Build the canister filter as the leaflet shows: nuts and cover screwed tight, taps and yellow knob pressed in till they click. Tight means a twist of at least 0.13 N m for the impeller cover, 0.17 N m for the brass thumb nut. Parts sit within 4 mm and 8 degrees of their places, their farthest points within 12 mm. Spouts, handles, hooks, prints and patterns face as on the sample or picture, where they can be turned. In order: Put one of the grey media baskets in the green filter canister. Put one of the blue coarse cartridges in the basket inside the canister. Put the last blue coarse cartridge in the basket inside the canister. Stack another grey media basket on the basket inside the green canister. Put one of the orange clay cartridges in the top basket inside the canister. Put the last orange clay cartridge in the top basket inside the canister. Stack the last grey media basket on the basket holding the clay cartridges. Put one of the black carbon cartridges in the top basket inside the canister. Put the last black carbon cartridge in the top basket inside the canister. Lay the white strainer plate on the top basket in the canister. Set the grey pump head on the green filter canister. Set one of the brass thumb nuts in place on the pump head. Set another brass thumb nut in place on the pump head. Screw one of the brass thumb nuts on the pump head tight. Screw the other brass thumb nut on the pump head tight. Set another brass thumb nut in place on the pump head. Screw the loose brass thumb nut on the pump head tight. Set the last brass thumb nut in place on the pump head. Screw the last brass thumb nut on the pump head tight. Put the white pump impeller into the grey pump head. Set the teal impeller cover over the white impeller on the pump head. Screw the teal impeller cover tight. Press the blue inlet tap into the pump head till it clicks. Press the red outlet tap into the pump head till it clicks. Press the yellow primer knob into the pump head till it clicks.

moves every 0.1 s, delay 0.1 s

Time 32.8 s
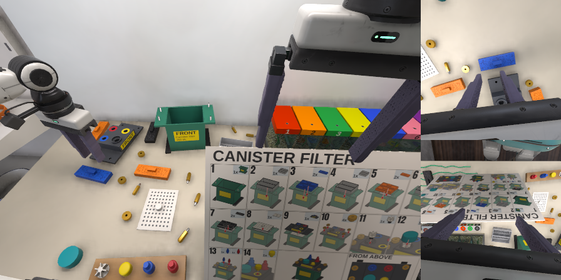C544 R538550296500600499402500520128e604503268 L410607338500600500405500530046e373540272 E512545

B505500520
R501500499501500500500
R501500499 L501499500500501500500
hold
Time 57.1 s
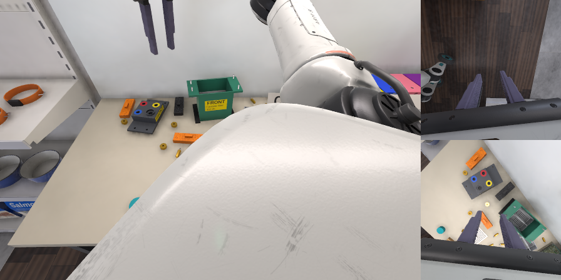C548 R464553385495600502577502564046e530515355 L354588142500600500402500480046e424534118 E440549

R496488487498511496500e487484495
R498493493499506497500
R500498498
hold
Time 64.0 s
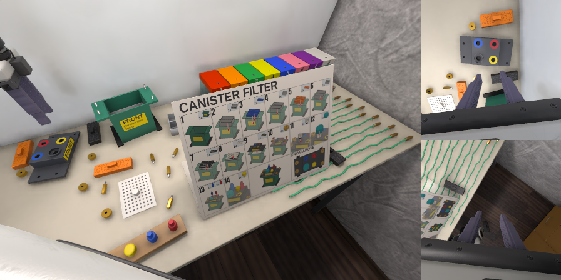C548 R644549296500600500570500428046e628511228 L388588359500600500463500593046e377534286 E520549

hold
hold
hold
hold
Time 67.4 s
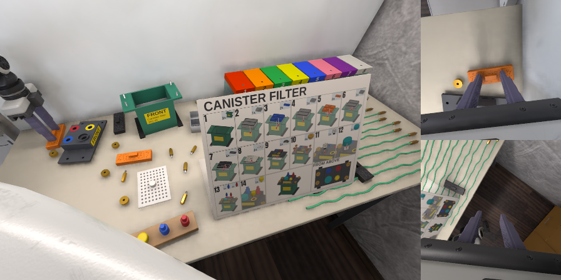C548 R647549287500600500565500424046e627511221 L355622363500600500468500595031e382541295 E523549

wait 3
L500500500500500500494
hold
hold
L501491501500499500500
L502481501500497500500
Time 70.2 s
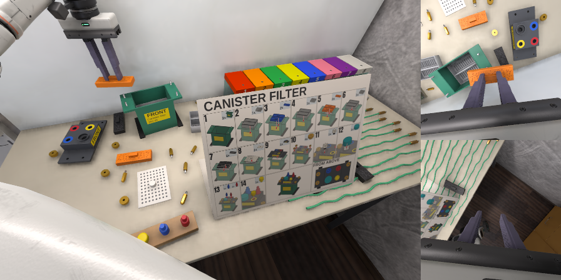C548 R647549287500600500565500424046e627511221 L426576386500600500401500487028e406530316 E523549

L539511512501481500500
L537512511501482499500
L530510509500485499500
L521507506500490500500
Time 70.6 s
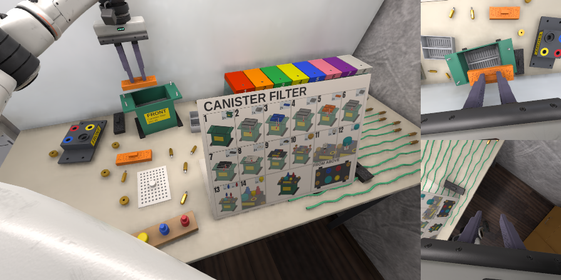C548 R647549287500600500565500424046e627511221 L442581390500600500408500461028e417531321 E523549

L510503503501495500500
L503501501
hold
hold
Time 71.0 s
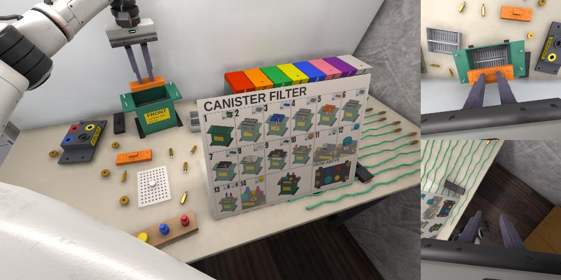C548 R647549287500600500565500424046e627511221 L445582391500600501410501457028e419532322 E523549

L499511500
L498524499499500500500
L499532500e496512498
L500533500e496510499
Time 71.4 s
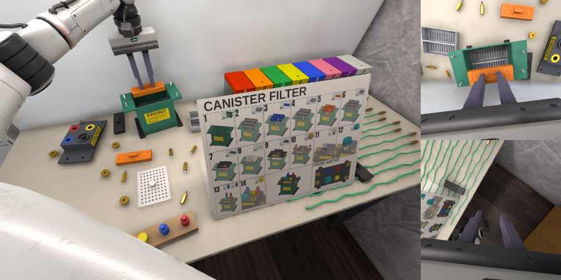C548 R647549287500600500565500424046e627511221 L444593391500600500410500457028e418535322 E523549

L500530500
L500524500
L500517500
L500513500
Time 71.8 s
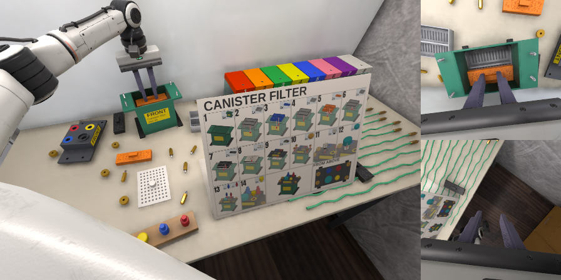C548 R647549287500600500565500424046e627511221 L444602391500600500410500457028e417540321 E523549

L500515500
L500517500
L500514500
L500509500
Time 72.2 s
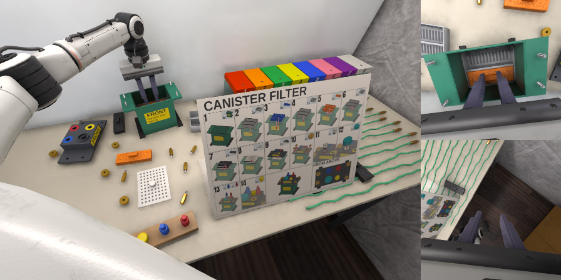C548 R647549287500600500565500424046e627511221 L444609391500600500410500457028e417543321 E523549

L500504500
hold
hold
L500501500500500500512
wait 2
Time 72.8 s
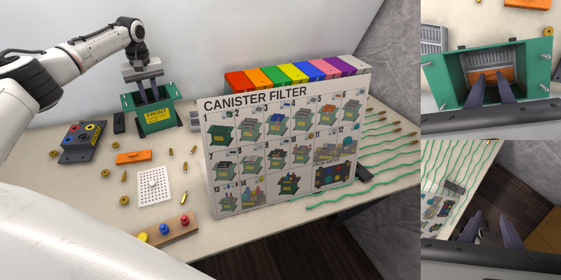C548 R647549287500600500565500424046e627511221 L444610391500600500410500457028e417543321 E523549

hold
L500499500
L500490500
L500479500
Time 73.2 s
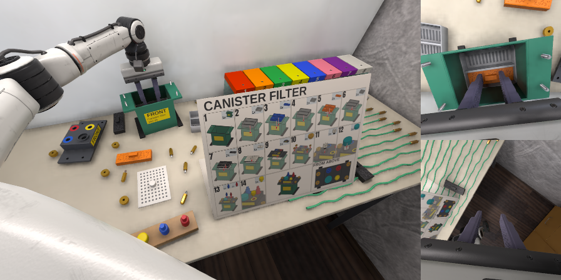C548 R647549287500600500565500424046e627511221 L444610391500600500410500457040e417542321 E523549

L500468500
L500461499
L500458498
L499459495500501500506
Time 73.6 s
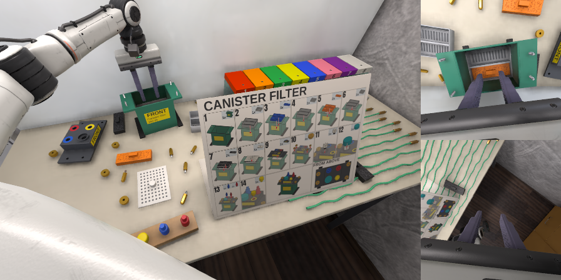C548 R647549287500600500565500424046e627511221 L444595391500600500410500457040e417536321 E523549

L496467480500503500500e480489492
L493477463500504500500e462495483
L491486453499505500500e457499478
L491492450499505500500
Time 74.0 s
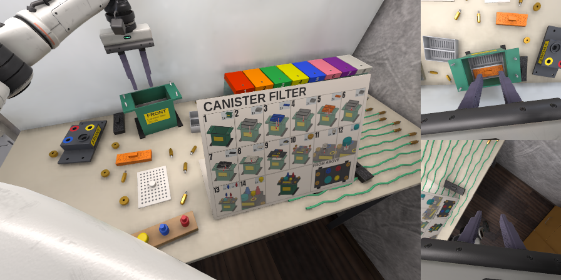C548 R647549287500600500565500424046e627511221 L442581377500600501407500462046e404534315 E523549

L492501450499505500500
L492511451499505500500
L493523456498505500500
L494533462498505499500
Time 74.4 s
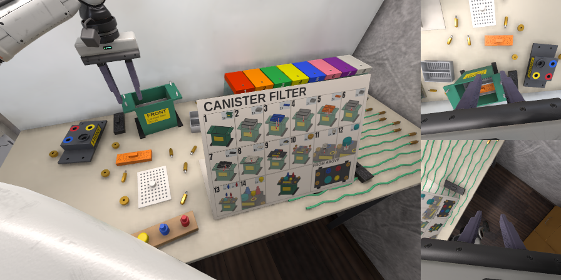C548 R647550287500600500565500424046e627511221 L438584359499600502405500469046e388536303 E523549

L496541469498505499500
L496544474499505500500
L496544478499505500500
L497541481499504499500
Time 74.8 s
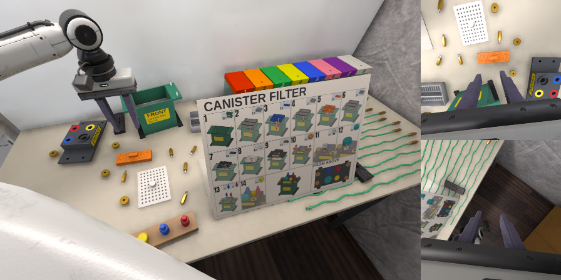C548 R647550287500600500565500424046e627511221 L437602345499600500403500476046e381538294 E523549

L498531486500503499500
L498520491500502500500
L499509496
L500502499
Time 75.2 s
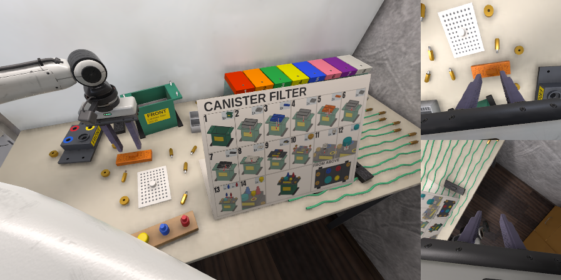C548 R647549287500600500565500424046e627511221 L436614340500600500402500480046e379539291 E523549

hold
hold
L500506500
L500512500
L500514500
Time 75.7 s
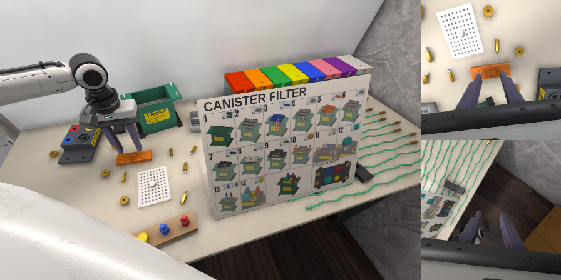C548 R647550287500600500565500424046e627511221 L436616340500600500402500480046e379539291 E523549

L500513500
L501511500
L500509500
L500505500
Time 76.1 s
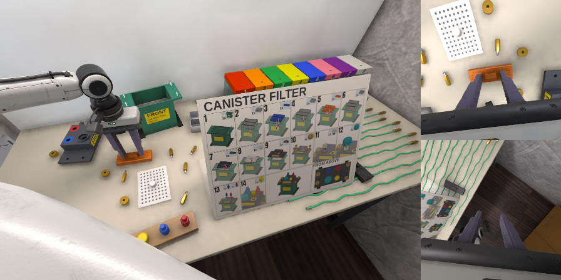C548 R647549287500600500565500424046e627511221 L436621340500600500402500480046e380540292 E523549

hold
hold
L500500500500501500478
hold
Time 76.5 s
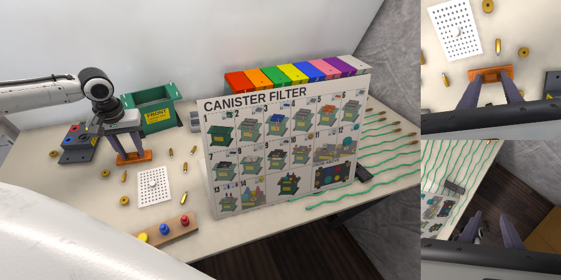C548 R647550287500600500565500424046e627511221 L436622340500600500402500481046e380540292 E523549

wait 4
L500500500500500500494
hold
hold
L500492500
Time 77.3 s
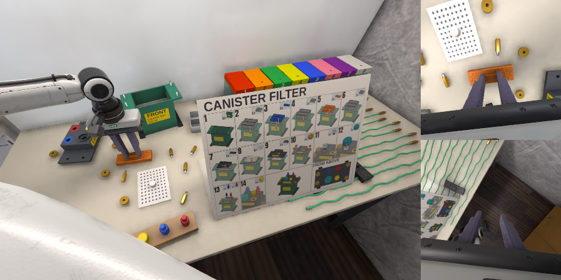C548 R647550287500600500565500424046e627511221 L436622340500600500402500481028e380540292 E523549

L502483501500499500500
L507472505501497500500
L512464509500496500500
L515458514500496500500e511496516
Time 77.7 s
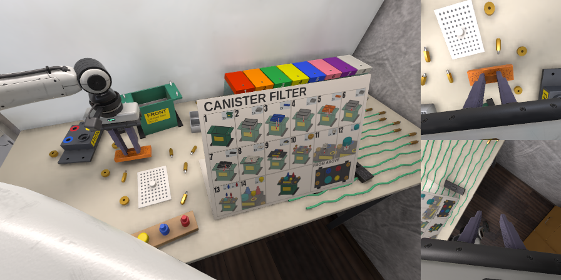C548 R647549287500600500565500424046e627511221 L438613341500600500403500478028e381539294 E523549

L517456517500495500500e514493519
L517455518500495500500e518496521
L516455520500495500500e521496523
L515458524500495500500e524493524
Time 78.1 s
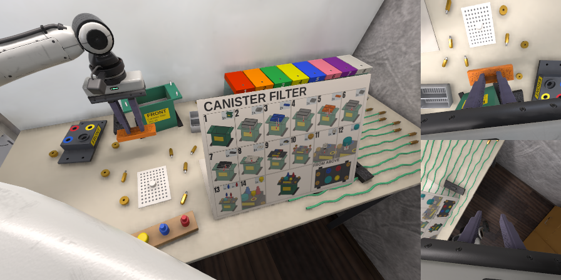C548 R647550288500600500565500424046e627511221 L445593349500600500404500471028e389537303 E523549

L514461529500495500500e526491524
L512472536500495500500e530492525
L509485543501495500500e531494521
L503500545501495500500e528495517
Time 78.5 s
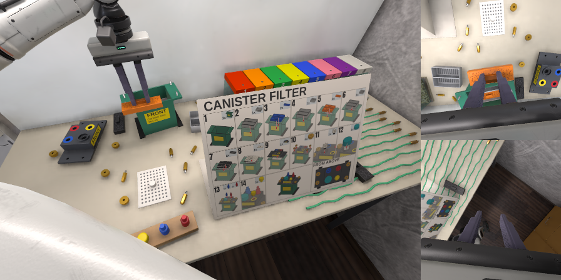C548 R647549287500600500565500424046e627511221 L450578363500600499407500463028e402533314 E523549

L498510543501496500500
L495511533502497500500
L495508521502498501500
L497505510
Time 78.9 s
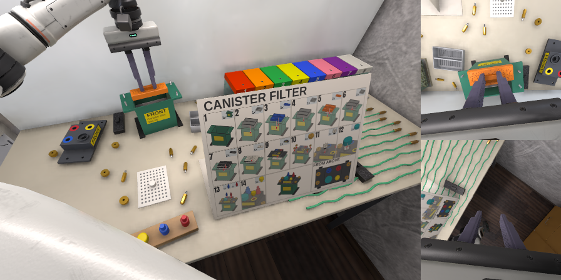C548 R647549287500600500565500424046e627511221 L450581379500600499409500458028e410533318 E523549

L499502503
hold
hold
L499511500
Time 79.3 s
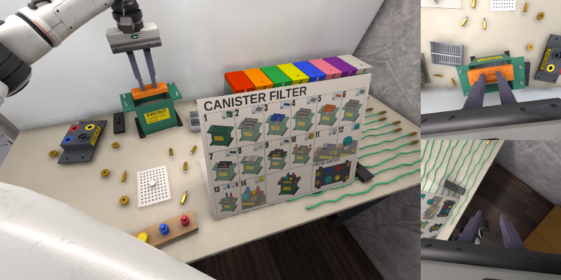C548 R647549287500600500565500424046e627511221 L449582381500600500409500458028e411533319 E523549

L499524500
L499532501
L500533501
L501530500
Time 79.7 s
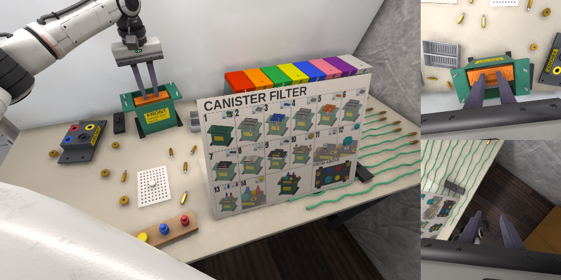C548 R647549287500600500565500424046e627511221 L449595381500600500409500458028e409538318 E523549

L500524499
L500518499
L500514500
L500514500
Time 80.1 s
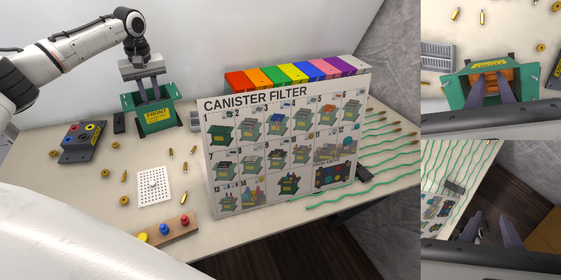C548 R647549287500600500565500424046e627511221 L449604381500600500409500458028e409542317 E523549

L500516500
L500514500
L500510500
hold
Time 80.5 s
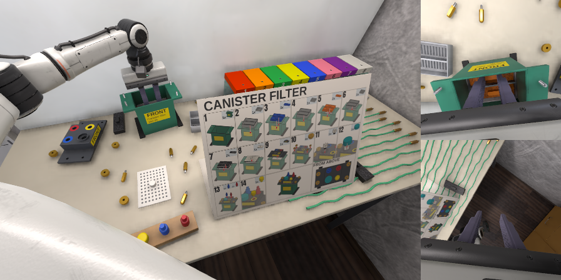C548 R647549287500600500565500424046e627511221 L449610381500600500409500458028e409544317 E523549

hold
hold
L500501500500500500512
hold
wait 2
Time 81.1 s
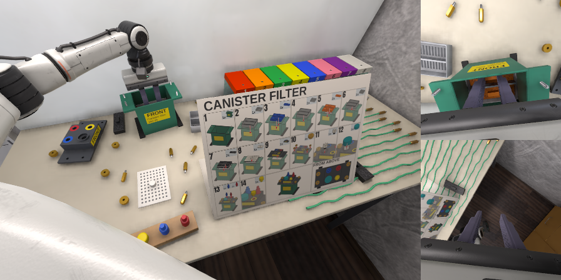C548 R647549287500600500565500424046e627511221 L449610381500600500409500458040e409544317 E523549

hold
hold
L500494500
L500484500
L500471500e500486502
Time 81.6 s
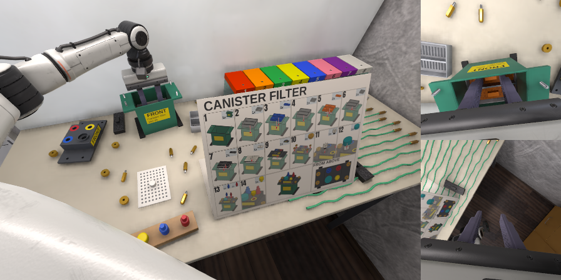C548 R647549287500600500565500424046e627511221 L449608381500600500409500458040e409543317 E523549

L500461500
L502457500500498500500
L504460500500496500500
L512468501499492500490
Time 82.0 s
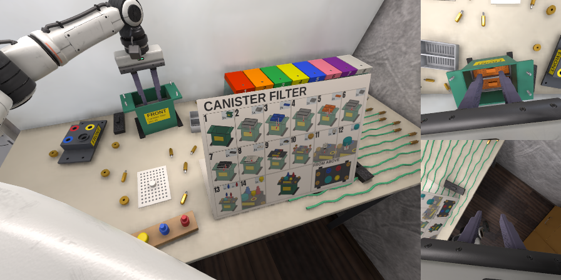C548 R647549287500600500565500424046e627511221 L449591381500600501410500456040e410536318 E523549

L523479502499487500500
L530489503500483500500
L533494503500481500500
L534496503500481500500
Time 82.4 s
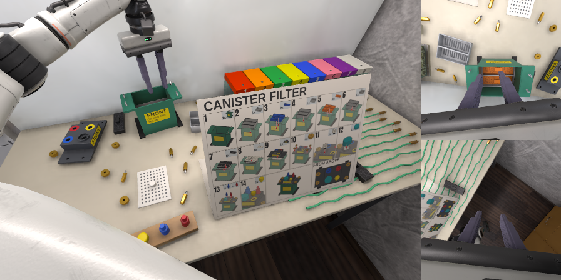C548 R647549287500600500565500424046e627511221 L462583382500600500424500435030e420534322 E523549

L534497503501481500500
Re500500500 L534499503501481500500e525495506
L534502502500481500500
L533507502500482500500
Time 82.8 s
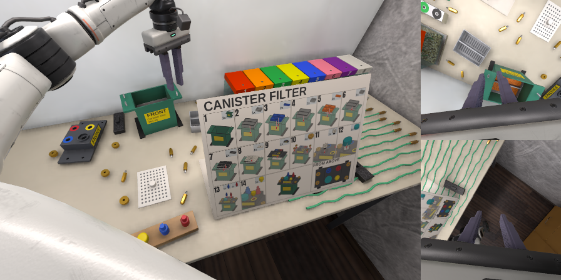C548 R647549287500600500565500424046e627511221 L475582383500600500443500418030e433532325 E523549

L531513503500482500500
L527519503501481499500
L523524502501481499500
L517529501500481500500
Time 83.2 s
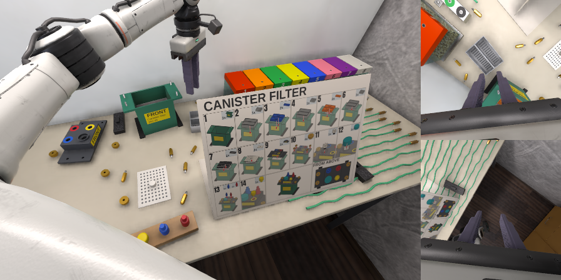C548 R647549287500600500565500424046e627511221 L489590384500600500473500404030e443535326 E523549

L512532501500482500500
L509533501501482500500
L507533501501481500500
L506530501500483500500
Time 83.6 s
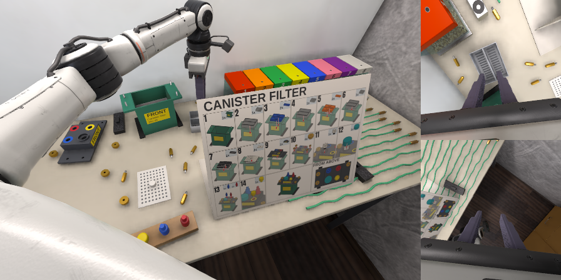C548 R647549287500600500565500424046e627511221 L493603385500600500497500400030e447542326 E523549

L505524501500487499500
L504515500500491499500
L502506500
hold
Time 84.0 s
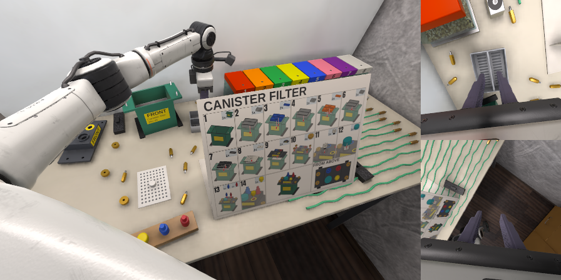C548 R647549287500600500565500424046e627511221 L495612385500600500515500401030e450546325 E523549

hold
L499508500e498500500
L499517500501500501500
L499518500
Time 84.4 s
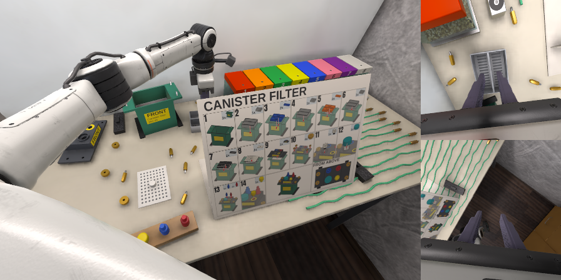C548 R647549287500600500565500424046e627511221 L495616385500600500515500401030e449547325 E523549

L500516499
L500514500
L500512500
L500507500
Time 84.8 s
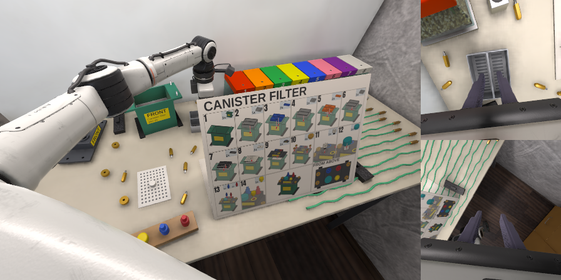C548 R647549287500600500565500424046e627511221 L495622385499600501515501401030e450550324 E523549

hold
hold
L500499500500500500470
hold
hold
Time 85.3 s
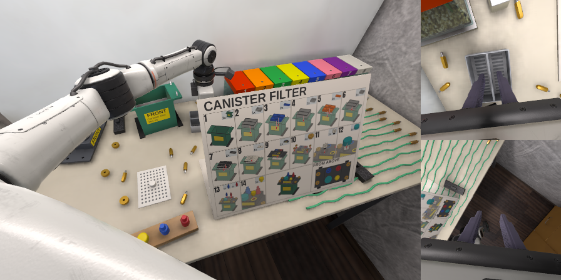C548 R647549287500600500565500424046e627511221 L495623385499600501515501401029e450550324 E523549

L500500500
hold
hold
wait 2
L500492500
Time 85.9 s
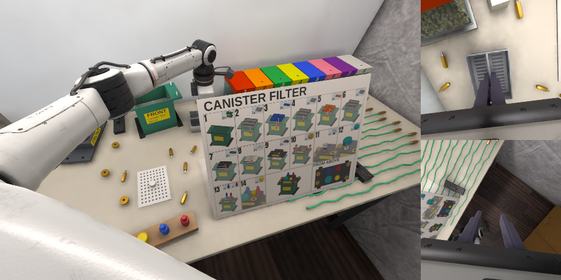C548 R647549287500600500565500424046e627511221 L495623385499600500515500401004e450550324 E523549

L501481500
L502467499500498500500
L502457498499495500500
L502450498500494500500
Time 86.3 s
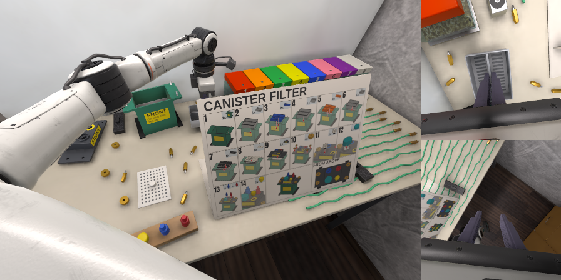C548 R647549287500600500565500424046e627511221 L495609384500600500519500402004e449544325 E523549

L502447498500495500500e499473502
L499446499500495500500
L493448499499495500500
L478461500499495500500
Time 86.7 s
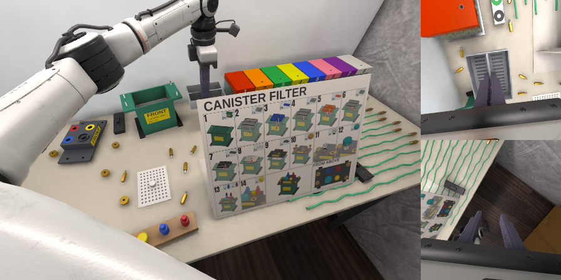C548 R647549287500600500565500424046e627511221 L495586384500600500527500404004e448533326 E523549

L461477502500495500500
L450490503500495500500
L446497503500495500500
L446499502499495500500e459501493
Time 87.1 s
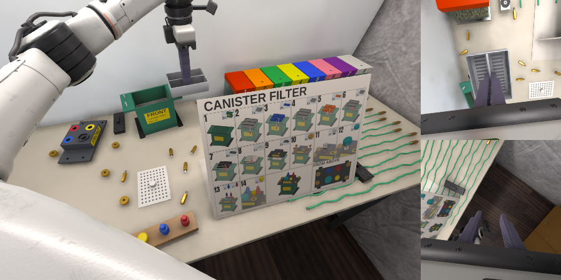C548 R647549287500600500565500424046e627511221 L475580385500600501534501406004e433532325 E523549

L446499502499495500500e463500492
L448501502500495500500e467502492
L452505502500496501500e471502491
L466507502500497501500
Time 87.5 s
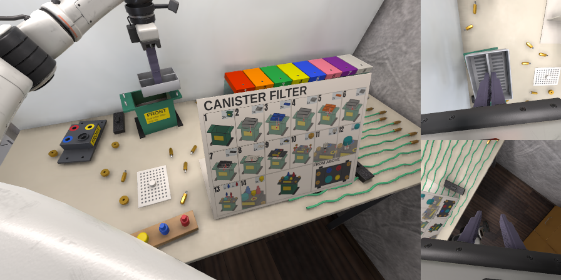C548 R647549287500600500565500424046e627511221 L452580385500600500541500409004e417532321 E523549

L480509501500498500500
L492507501
hold
L500500500
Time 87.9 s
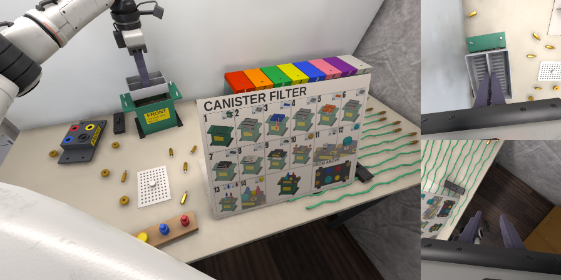C548 R647549287500600500565500424046e627511221 L446583386500600500542500409004e414534320 E523549

hold
L500501500
L501506500
L501511500
L500513500500499500500
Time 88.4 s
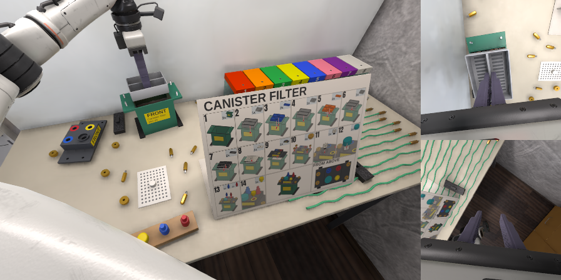C548 R647549287500600500565500424046e627511221 L446585386500600500542500409004e414535320 E523549

L500513500
L500512500
L500512500
L500518500
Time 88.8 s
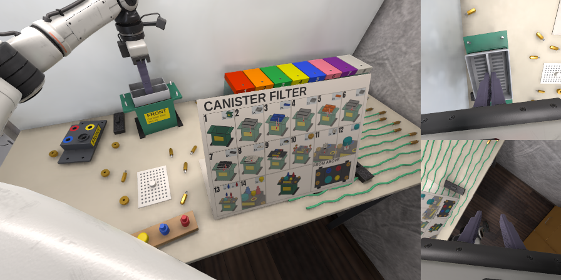C548 R647549287500600500565500424046e627511221 L446591386500600500543500410004e413538320 E523549

L500524500
L500523500
L500518500
L500513500
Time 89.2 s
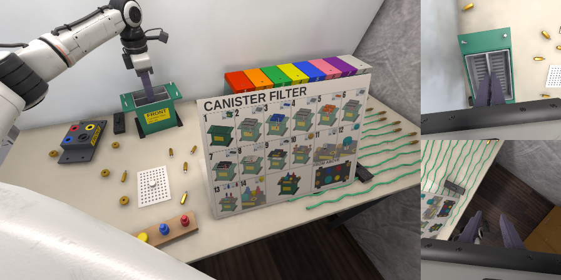C548 R647549287500600500565500424046e627511221 L446600386500600500543500410004e413542319 E523549

L500509500
hold
hold
L500501500500500500515
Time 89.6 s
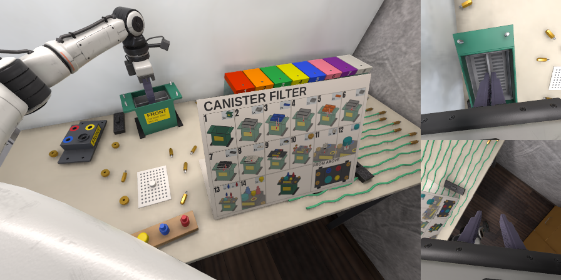C548 R647549287500600500565500424046e627511221 L446603386500600500543500410004e413543319 E523549

hold
hold
hold
L500498500
L500490500
